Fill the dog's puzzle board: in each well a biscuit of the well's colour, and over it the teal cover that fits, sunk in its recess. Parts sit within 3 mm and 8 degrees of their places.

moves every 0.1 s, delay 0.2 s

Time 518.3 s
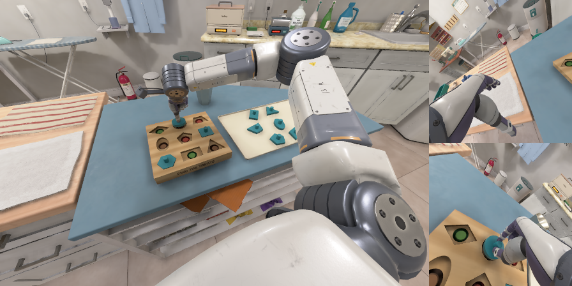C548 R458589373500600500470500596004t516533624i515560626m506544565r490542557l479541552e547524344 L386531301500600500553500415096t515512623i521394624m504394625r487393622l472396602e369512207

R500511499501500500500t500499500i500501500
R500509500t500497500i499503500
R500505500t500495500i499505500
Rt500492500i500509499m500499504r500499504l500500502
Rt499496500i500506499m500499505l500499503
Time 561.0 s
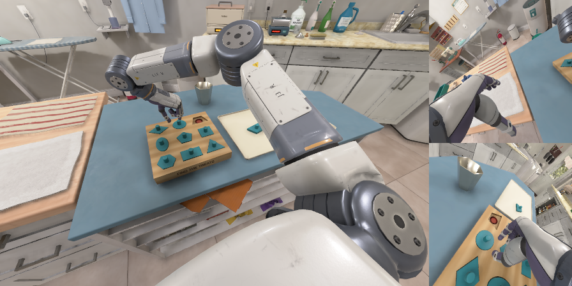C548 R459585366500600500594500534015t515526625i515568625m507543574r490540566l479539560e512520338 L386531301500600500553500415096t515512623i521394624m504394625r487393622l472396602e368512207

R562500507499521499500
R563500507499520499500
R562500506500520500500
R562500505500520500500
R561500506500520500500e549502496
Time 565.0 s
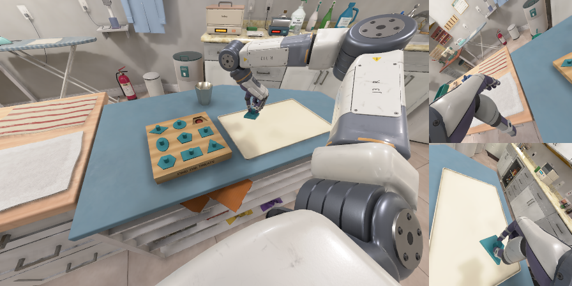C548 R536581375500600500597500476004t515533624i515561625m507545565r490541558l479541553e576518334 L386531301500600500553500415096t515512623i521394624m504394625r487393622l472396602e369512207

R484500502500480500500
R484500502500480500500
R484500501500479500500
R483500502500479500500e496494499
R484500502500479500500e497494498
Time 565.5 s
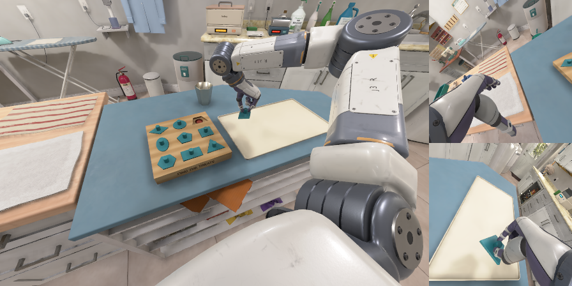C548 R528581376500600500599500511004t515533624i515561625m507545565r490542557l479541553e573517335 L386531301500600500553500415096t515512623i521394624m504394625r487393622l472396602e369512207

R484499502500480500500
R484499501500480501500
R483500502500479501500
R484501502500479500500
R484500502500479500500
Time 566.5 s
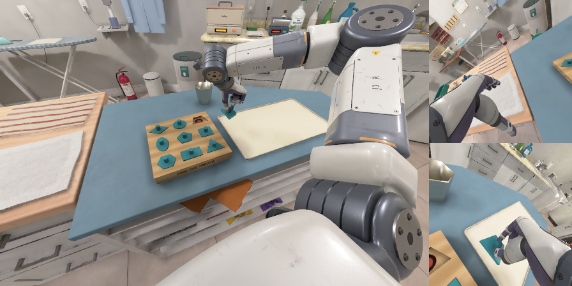C548 R512581378500600500568500574004t515533624i515561625m507545565r490542557l479541553e572515334 L386531301500600500553500415096t515512623i521394624m504394625r487393622l472396602e369512207

R484500502500479501500e507512502
R484500502500479501500e507512502
R484500502500480500500
R484500502500480500500
R484500502500479500500
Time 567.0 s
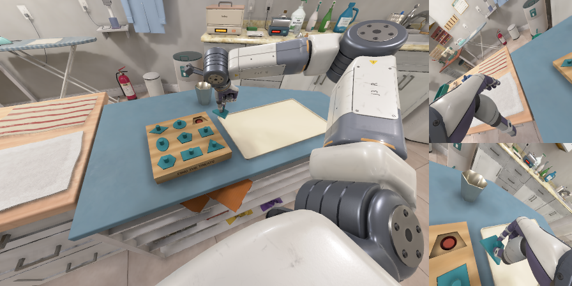C548 R504581379500600500538500593004t515533624i515561625m507545565r490542557l479541553e575520335 L386531301500600500553500415096t515512623i521394624m504394625r487393622l472396602e369512207

R484500502500479501500
R484500501500479501500
R484500502500479500500
R484499502500480500500
R484499502500480500500
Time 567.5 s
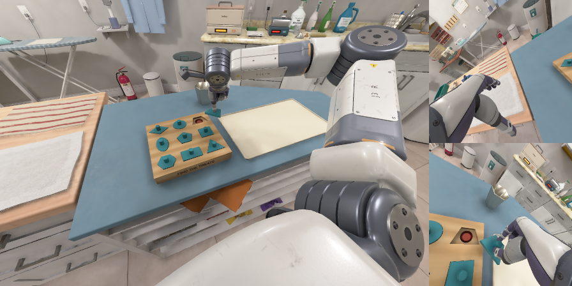C548 R496581380500600500503500600004t515533624i515561625m507545565r490542557l479541553e576522335 L386531301500600500553500415096t515512623i521394624m504394625r487393622l472396602e369512207

R484500502500479501500
R484501502500479501500
R484500502500479501500e499500500
R484500502500479500500
R483502501500479500500
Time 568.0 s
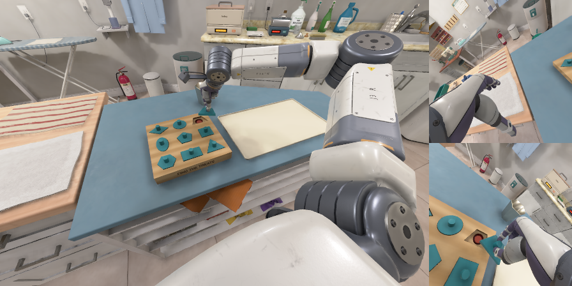C548 R488581381500600500468500595004t515533624i515561625m507545565r490542557l479541553e577524336 L386531301500600500553500415096t515512623i521394624m504394625r487393622l472396602e369512207

R484506501500480500500
R485511502500480501500
R487515502500483501500
R491520501500488500500
R495517500500494500500
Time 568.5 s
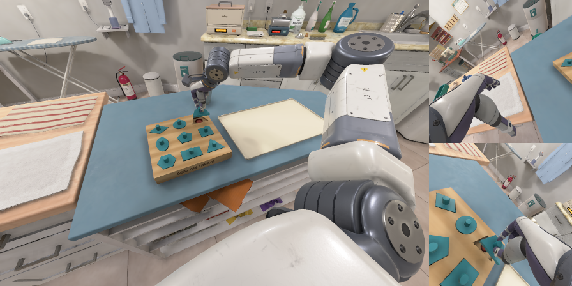C548 R480584382500600500437500578004t515533624i515561625m507545565r490542557l479541553e575526337 L386531301500600500553500415096t515512623i521394624m504394625r487393622l472396602e369511207

R499510500
R500502500
hold
hold
R500503500
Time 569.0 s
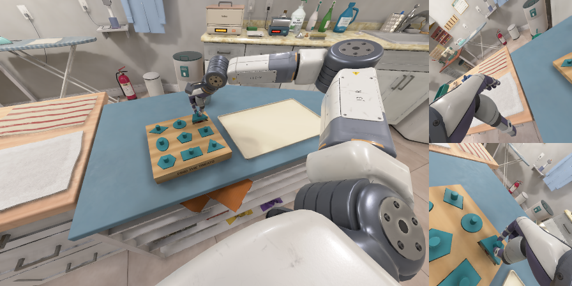C548 R478589382500600500432500573004t515533624i515561625m507545565r490542557l479541553e573528338 L386531301500600500553500415096t515512623i521394624m504394625r487393622l472396602e369511207

R500506500t501504499i501494499
R500510500t500501500i500498500
R500511500t500499500i500501500
R500509499t500497500i500503500
R500505499t500495500i500505500
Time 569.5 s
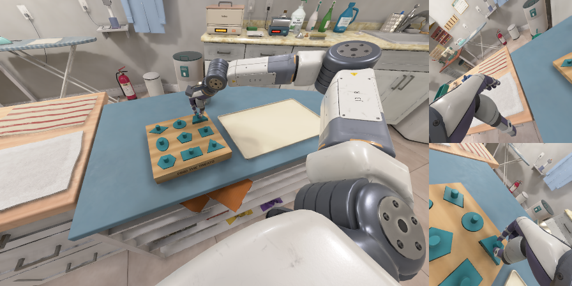C548 R479592382500600500432500573005t515533624i515561626m507545565r490542557l479541553e573529339 L386531301500600500553500415096t515512623i521394624m504394625r487393622l472396602e369511207

Rt500494500i500506500m500499503r500499504l500499502
Rm500498504
Rm500498505l500499505
Rm499500506r500500502
Rm499501505r500500502l500499504
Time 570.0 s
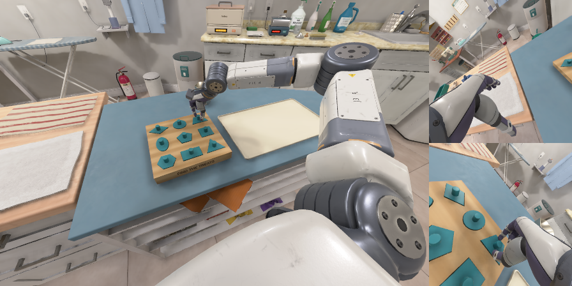C548 R478594382500600500432500573014t515526624i515568626m507543568r490541561l479540554e573530339 L386531301500600500553500415096t515512623i521394624m504394625r487393622l472396602e369511207

R500496500t500489500i499511500l500500502
R500488500t500483500i499516500r500500502
R502474500500501500500t500485500m500500501r500500502l501500501
R505460500500502500500e504485494
R515452499500505500500t500494500i500505500r500500502e512482489
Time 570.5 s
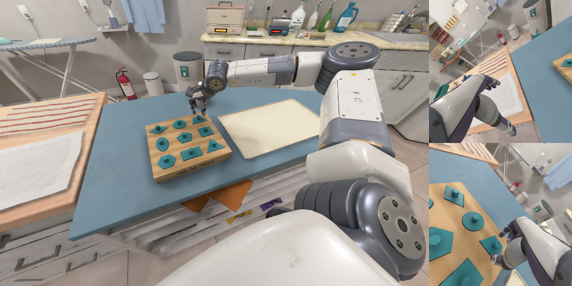C548 R478591382500600500432500573033t515514624i515581626m506544574r490541564l478539559e573530339 L386531301500600500553500415096t515512623i521394624m504394625r487393622l472396602e369511207

R527454497500509500500t500492500i500508500e522487485
R540461495500513500500r500499501
R547467495500516500500
R550472496500517499500
R549475496500517499500
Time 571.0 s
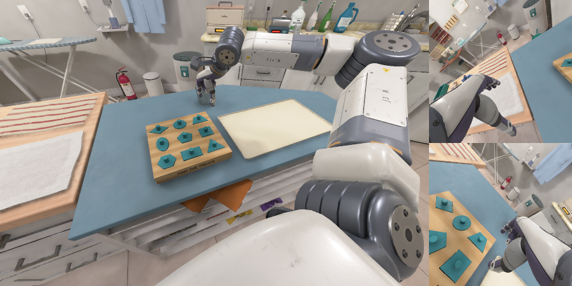C548 R491570380499600500443500582049t515503624i514591626m506543574r490540566l479539560e582524333 L386531301500600500553500415096t515512623i521394624m504394625r487393622l472396602e369512207

R543478496500515499500
R532483497500511500500
R519490498500506499500
R508496500499503499500
hold
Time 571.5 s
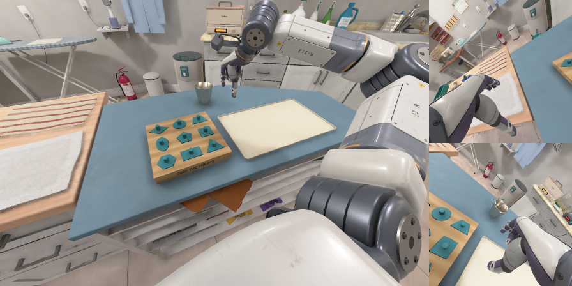C548 R511559378499600500464499593051t515502624i514592626m506543574r490540566l479539560e595528325 L386531301500600500553500415096t515512623i521394624m504394625r487393622l472396602e368512207

hold
hold
hold
hold
hold
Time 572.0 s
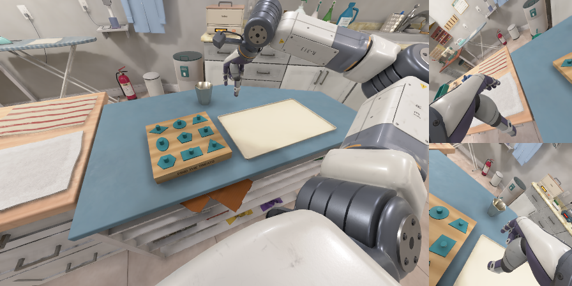C548 R512559378500600500465500594051t515502624i514592626m506543574r490540566l479539560e596528324 L386531301500600500553500415096t515512623i521394624m504394625r487393622l472396602e369511207

hold
hold
hold
hold
hold
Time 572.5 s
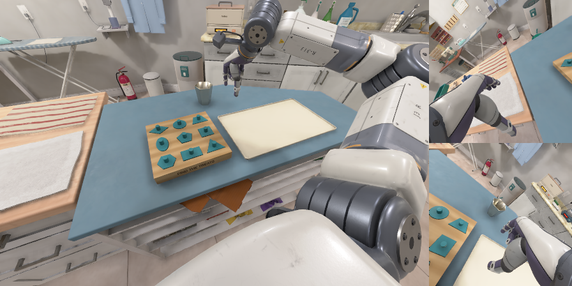C548 R512559378500600500465500594051t515502624i514592626m506543574r490540566l479539560e596528324 L386531301500600500553500415096t515512623i521394624m504394625r487393622l472396602e369511207

done
